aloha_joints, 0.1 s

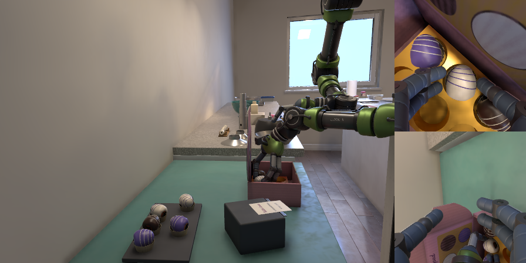R joints -82 -45 121 -94 -95 -83, 308 -197 196, 78 -25 -57, -58 4 -81, 44, tips 0 -31 146, 12 29 147, -12 30 147. L joints -48 -10 97 -14 -43 163, 408 -30 47, 37 20 -91, 47 -88 0, 41, tips 0 30 145, 12 -26 147, -12 -30 146. Torso joints 786. Base. Camera 567 939 394, 6 -98 -18, -100 -5 -4
[-0.836, -0.170, 1.700, -0.240, -0.755, 2.848, 0.33, 0.000, 0.030, 0.145, 0.012, -0.026, 0.147, -0.012, -0.030, 0.146, -1.433, -0.787, 2.112, -1.635, -1.667, -1.445, 0.35, 0.000, -0.031, 0.146, 0.012, 0.029, 0.147, -0.012, 0.030, 0.147, 0.786, 0.000, 0.000, 0.000]

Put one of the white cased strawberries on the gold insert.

[-0.822, -0.192, 1.847, -0.201, -0.871, 2.792, 0.34, 0.000, 0.030, 0.145, 0.012, -0.029, 0.147, -0.012, -0.029, 0.146, -1.434, -0.787, 2.112, -1.634, -1.668, -1.445, 0.35, 0.000, -0.032, 0.146, 0.012, 0.030, 0.146, -0.012, 0.030, 0.147, 0.786, 0.000, 0.000, 0.000]
